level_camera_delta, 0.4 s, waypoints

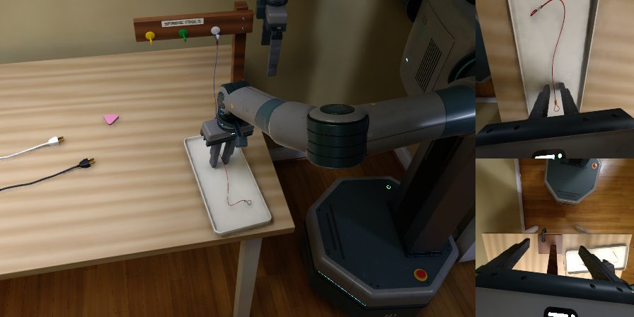R 122 760 1055, 0 100 0, 7 0 -100, 128. L -4 967 848, -14 99 10, -89 -8 -44, 26. Camera 987, 4 75 66, 100 -5 0

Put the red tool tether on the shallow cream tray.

R500500500500500500500 L502489497501500501511
